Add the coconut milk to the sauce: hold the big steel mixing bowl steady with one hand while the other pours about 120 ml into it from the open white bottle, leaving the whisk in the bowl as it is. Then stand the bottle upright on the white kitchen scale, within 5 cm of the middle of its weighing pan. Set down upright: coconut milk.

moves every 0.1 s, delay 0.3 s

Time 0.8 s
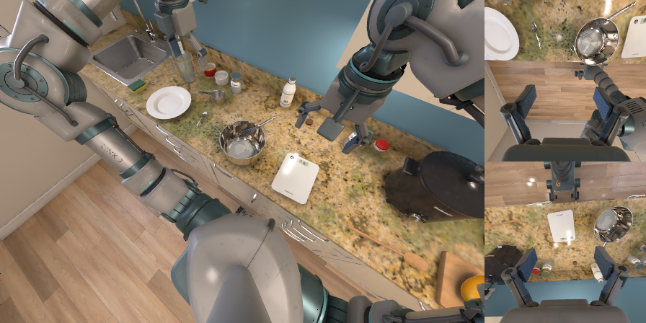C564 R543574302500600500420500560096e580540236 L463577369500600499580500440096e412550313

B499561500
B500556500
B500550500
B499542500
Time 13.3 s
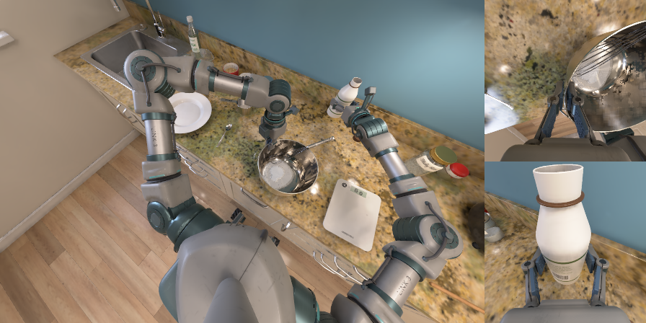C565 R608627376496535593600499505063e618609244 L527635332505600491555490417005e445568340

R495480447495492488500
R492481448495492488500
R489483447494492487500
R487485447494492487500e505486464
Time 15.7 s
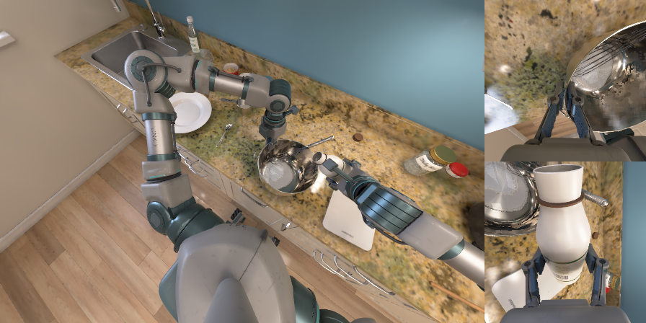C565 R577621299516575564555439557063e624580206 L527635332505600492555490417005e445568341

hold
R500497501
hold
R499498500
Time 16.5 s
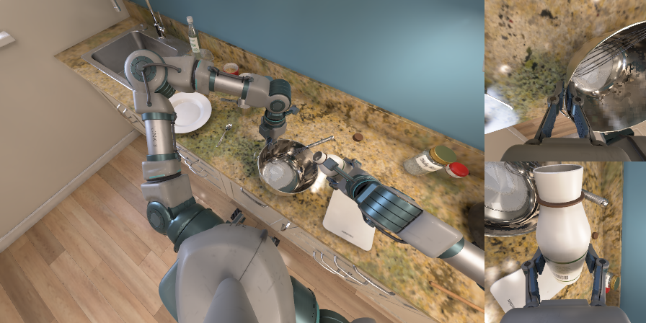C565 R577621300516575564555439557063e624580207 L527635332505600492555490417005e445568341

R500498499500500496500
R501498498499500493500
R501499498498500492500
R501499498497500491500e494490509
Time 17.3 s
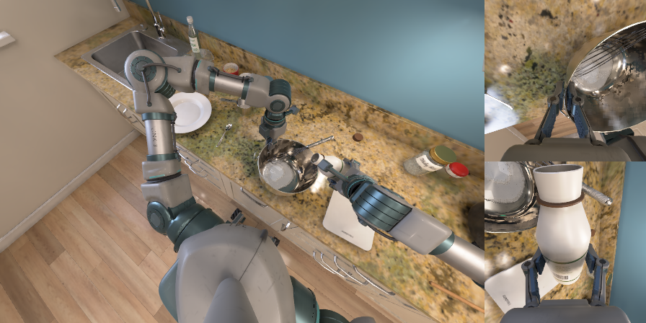C565 R578621300526575562546435560063e621576211 L527635332505600492555490417005e445568341

R499497499499500493500
R499498498499500494500
R500497498498500495500
R499497499498500495500
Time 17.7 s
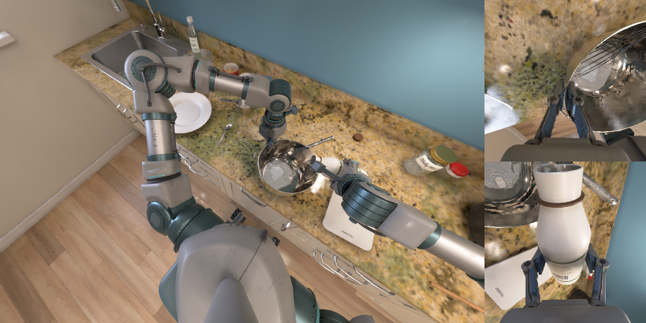C565 R579621299535573559538432563063e619573214 L527635332505600492555490417005e445568341

R499497499499500496500
R499497499500500497500
R499496499500500497500
hold
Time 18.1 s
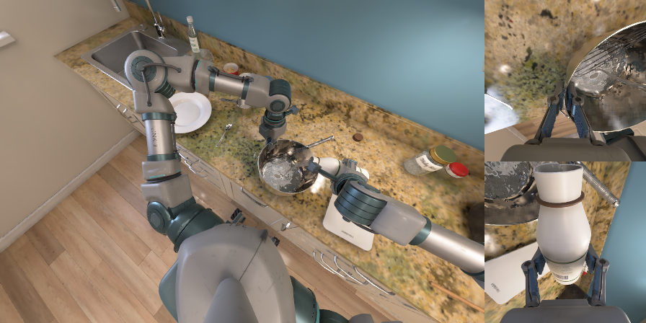C565 R579621299541572557532431564063e617571217 L527635332505600492555490417005e445568341

R499497498499500498500
hold
R499497499
hold
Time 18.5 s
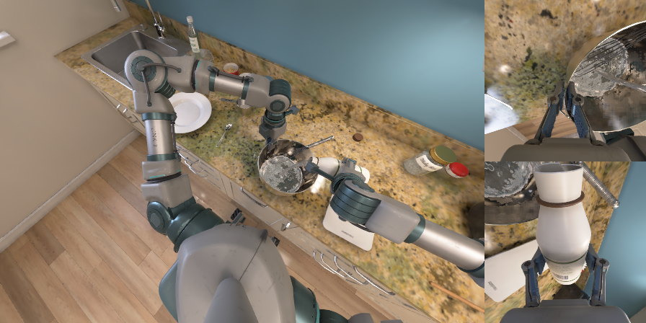C565 R579621299543570556530430565063e616570218 L527635332505600492555490417005e445568341

hold
hold
hold
hold
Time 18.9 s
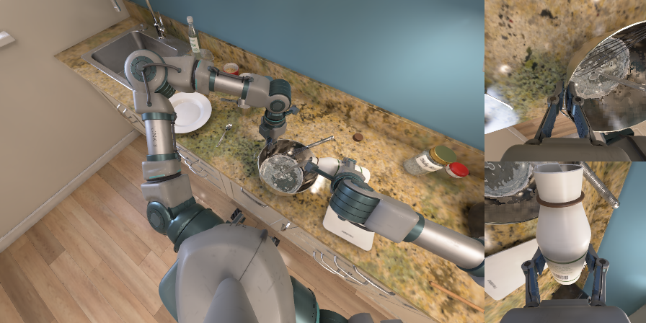C565 R579621299544570556529430565063e616569218 L527635332505600492555490417005e445568341

hold
hold
hold
hold
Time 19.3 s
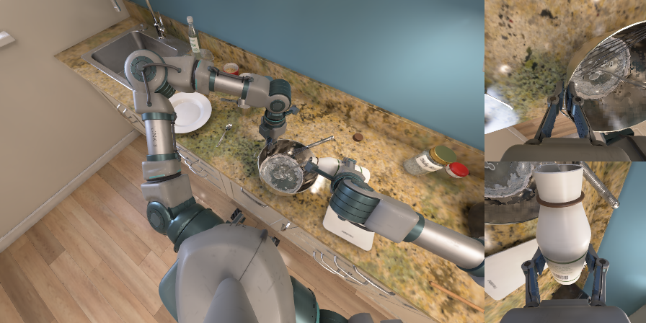C565 R579621299544570556529430565063e616569218 L527635332505600492555490417005e445568341

R499499498501500502500
R499500498502500506500
R499500499503500510500
R498498500504500514500e510512485
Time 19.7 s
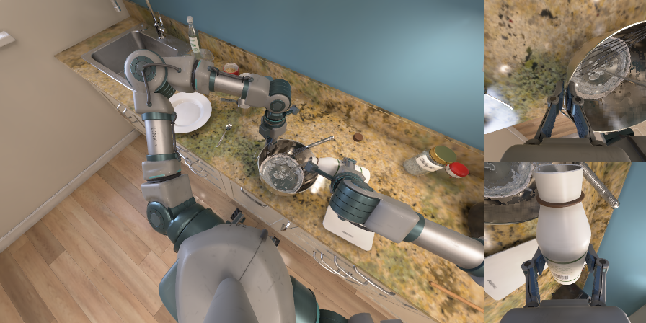C565 R579621299543571556530430565063e616570218 L527635332505600492555490417005e445568341

R498497500505500516500
R496496499506500517500
R495495499506500518500
R494494500505500518500
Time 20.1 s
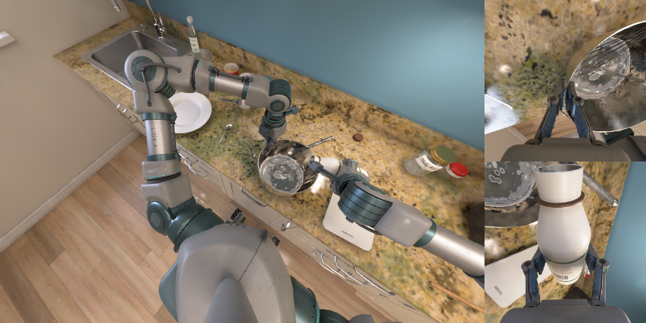C565 R579621300531574559541433562063e621575211 L527635332505600492555490417005e445568341

R494494501504500514500
R495494500503500510500
R497495499502500505500
R499497499
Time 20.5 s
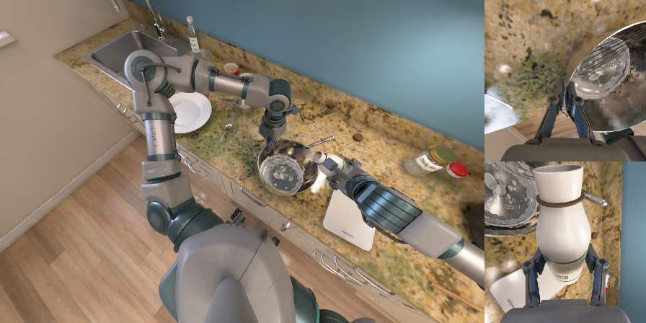C565 R576620300510575566559442556063e624582205 L527634332505600492555490417005e445568341

hold
hold
hold
hold
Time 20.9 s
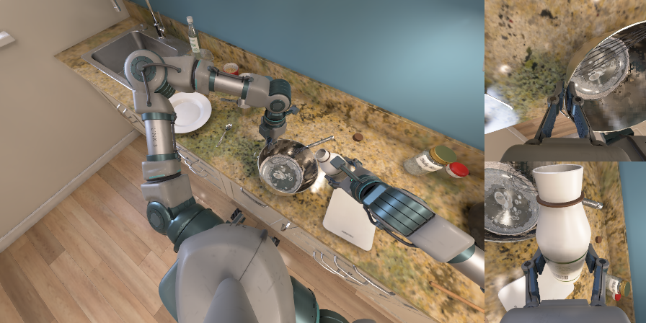C565 R576619300507574567562444555063e625583204 L527634332505600492555490417005e445568341

hold
R497497499501500502500 L499498499500500500535
R496495499502500505500
R494491499503500510500e503505491
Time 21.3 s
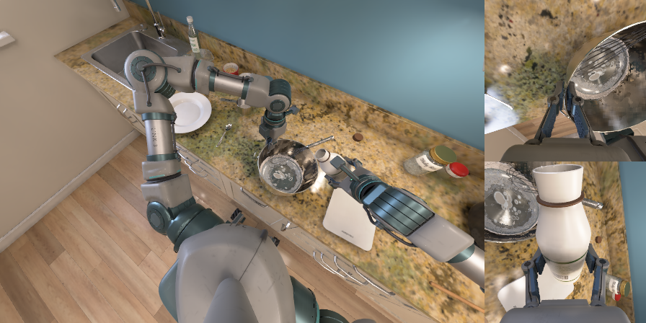C565 R576619300507574567562444555063e625583204 L527634332505600492555490417005e445568341

R495488497505500514500e504509485 L499498499
R504491487505499517500e507521468 L499494499
R515496476505499518500e506531453 L498488500
R522500472505499518500e503536446 L498477501
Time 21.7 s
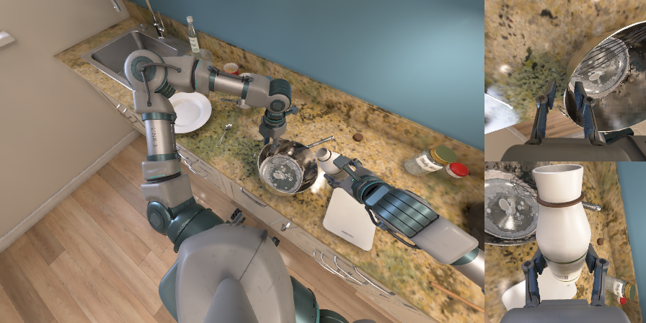C565 R574617300499572570568450553063e626585200 L527634332505600491555490417040e445568341

R523502472505499518500e498535445 L496467503
R523506473505499518500 L493461508
R522508474505498518500 L490459511
R521510475504498517500 L488463514
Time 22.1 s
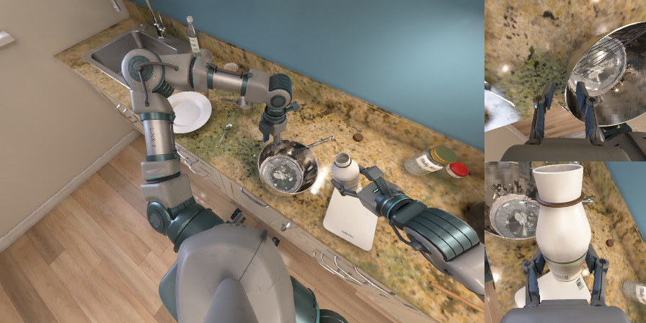C565 R582617290478562575580468551063e627599178 L526626334505600492555490417040e443566339

R520511476504499517500 L488469515
R518514478505499518500 L490479512
R517519479505498517500 L493487508
R515527481504498512500 L496494504
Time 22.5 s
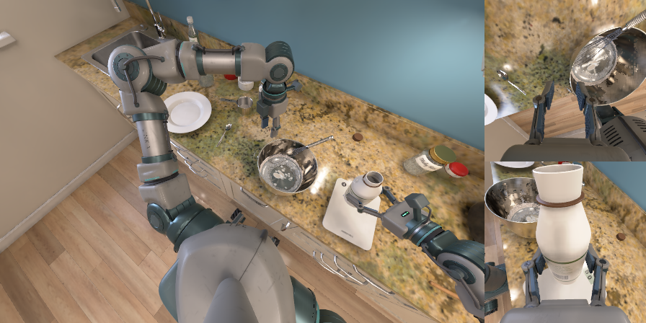C565 R592622279461548579585486550063e620611158 L522610340505600491555490417040e440563337

R513534484502499507500
R507531490
R501524495
R499514499
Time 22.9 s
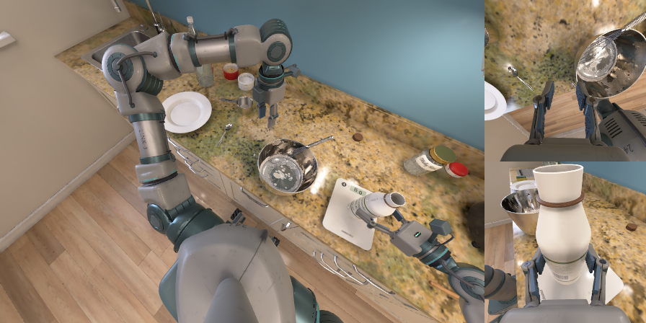C565 R600634271452535581586500551063e614616148 L521607342505600492555490417040e439562337

R499506500500500500500
hold
hold
hold
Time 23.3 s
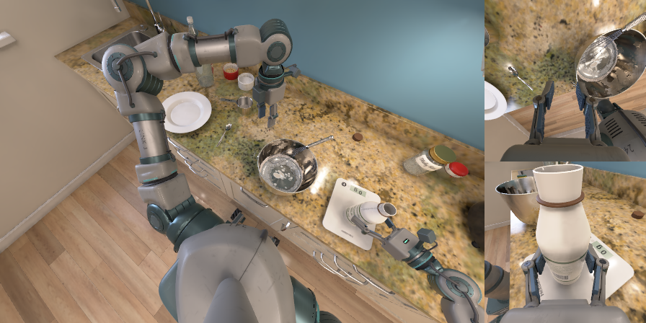C565 R601641270452534581586500551063e613616147 L521607342505600492555491417040e439562337

hold
hold
hold
L499498501
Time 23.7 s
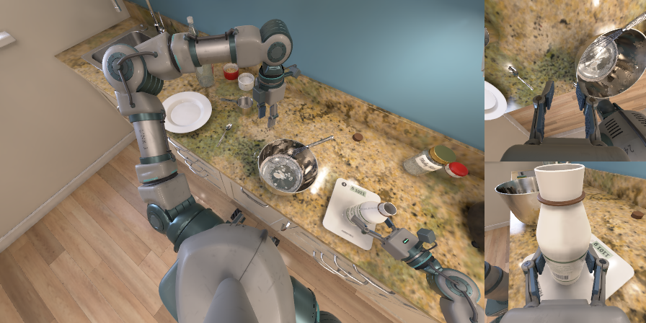C565 R601641270452534581586500551063e613616147 L521607342505600492555491417040e440562337

hold
L499499500
hold
hold
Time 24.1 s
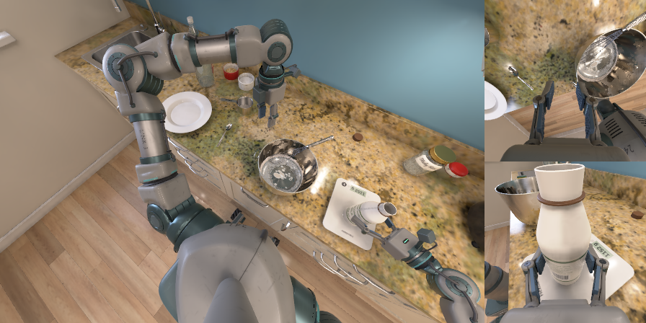C565 R601641270452534581586500551063e613616147 L521607342505600492555490417040e440562337

R498502499499499500532
hold
hold
R499498500500500499500
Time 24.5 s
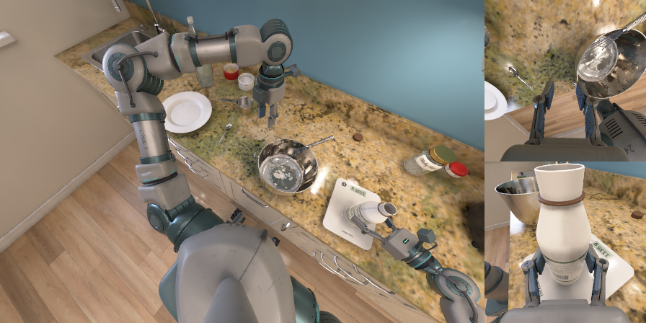C565 R601641270451534581586501551064e614616147 L521607342505600492555491417040e440562337

hold
hold
R499497498
R502496494
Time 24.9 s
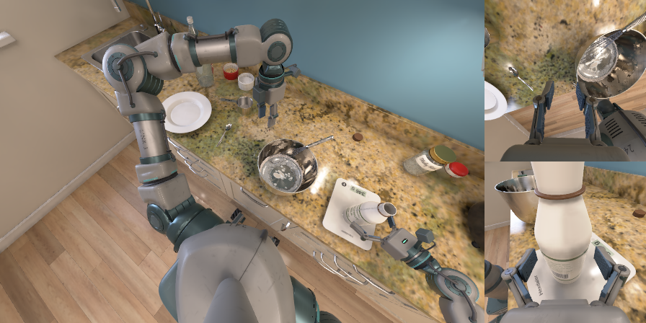C565 R601642270451534580586500552095e613616147 L521607342505600492555491417040e439562337

R506491486
R511485478
R515479473e485504483
R516473470e486505484
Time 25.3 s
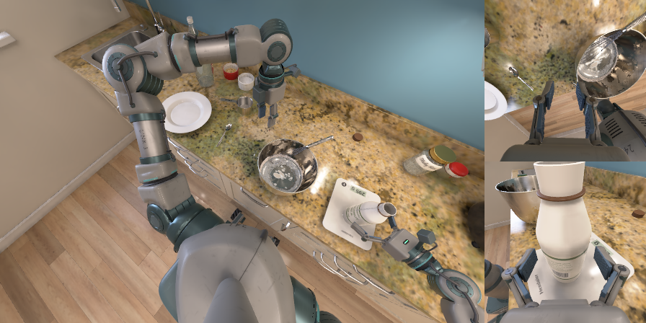C565 R602641268451535580586500552095e611616145 L521607342505600492555491417040e439562337

R516470471e487505487
R514469475e490503491
R510473481e495503496
R506480488 L498499500
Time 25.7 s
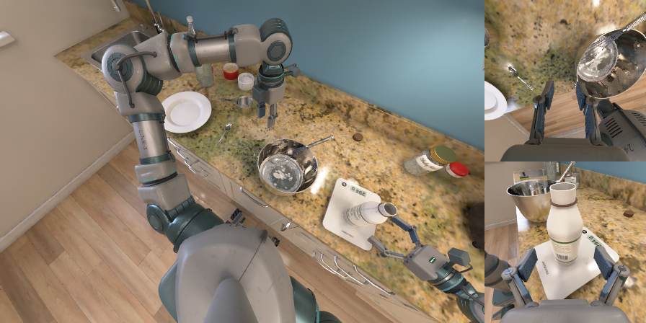C565 R609630255452535580586500551095e604618137 L521607342505600492555491417040e439562337

R502488494
R500494498
R499497499
hold
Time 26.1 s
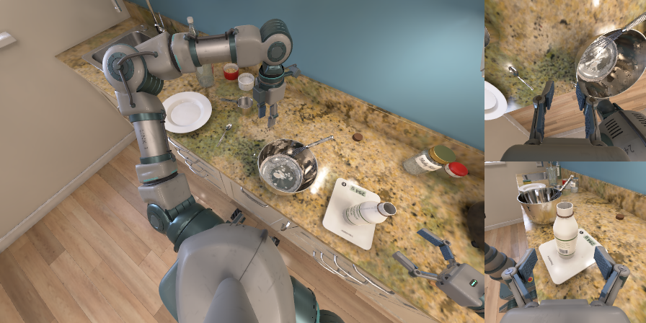C565 R613622249451535580586500552095e602619136 L521607343505600492555491417040e439562337

hold
hold
hold
R498498501
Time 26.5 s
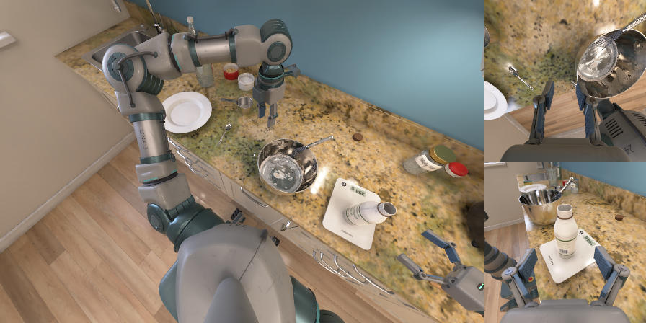C565 R613622249451534580586500552095e602619136 L521607343505600492555491417040e439562337

hold
hold
hold
hold
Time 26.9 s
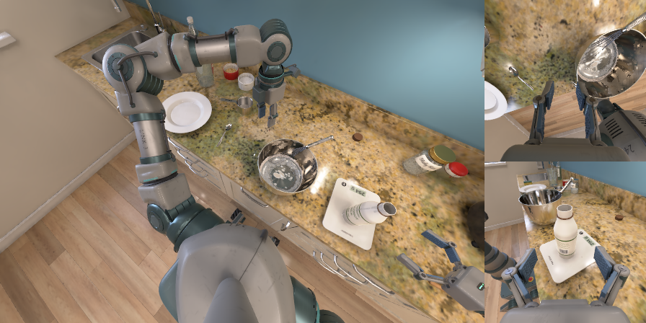C565 R613622249451534580586500552095e602619136 L521607343505600492555491417040e439562337

hold
hold
hold
hold
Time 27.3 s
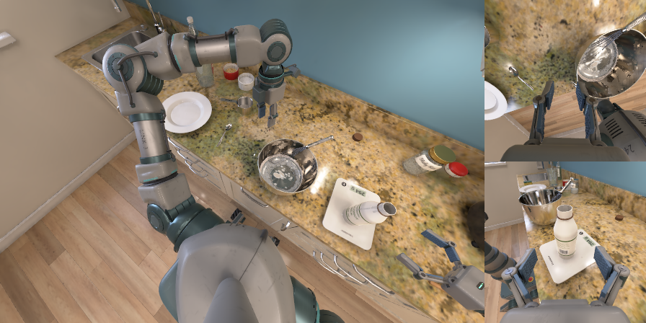C565 R613622249451534580586500552095e602619136 L521607343505600492555491417040e439562337

hold
hold
hold
hold
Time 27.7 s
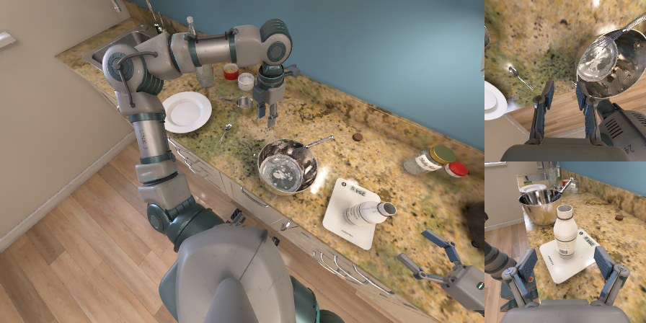C565 R613622249451534580586500552095e602619136 L521607343505600492555491417040e439562337

hold
hold
hold
hold
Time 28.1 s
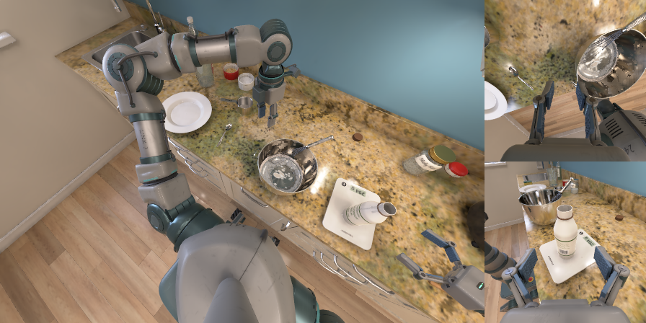C565 R613622249451534580586500552095e602619136 L521607343505600492555491417040e439562337

hold
hold
hold
hold
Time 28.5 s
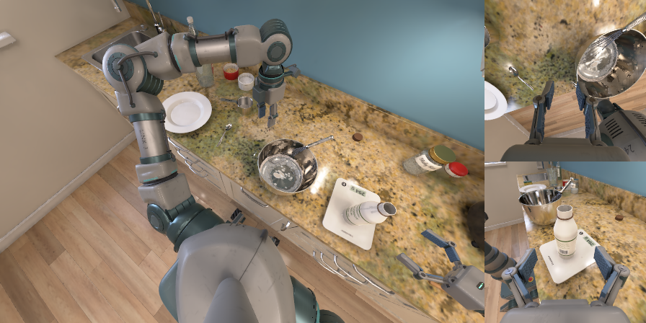C565 R613622249451534580586500552095e602619136 L521607343505600492555491417040e439562337

hold
hold
hold
hold
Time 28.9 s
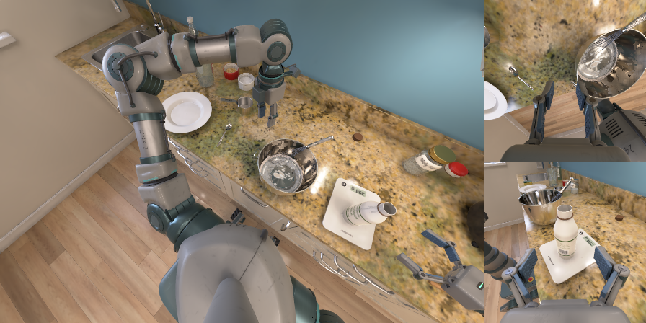C565 R613622249451534580586500552095e602619136 L521607343505600492555491417040e439562337

hold
hold
hold
hold
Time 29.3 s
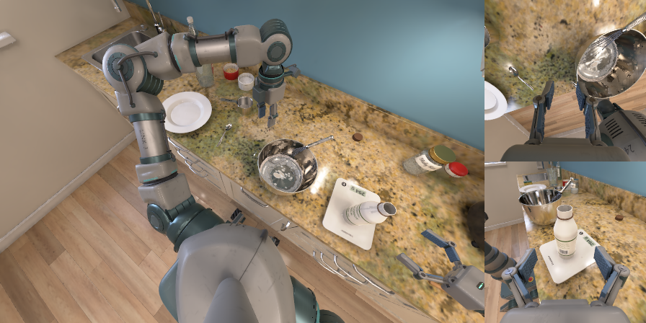C565 R613622249451534580586500552095e602619136 L521607343505600492555491417040e439562337

done
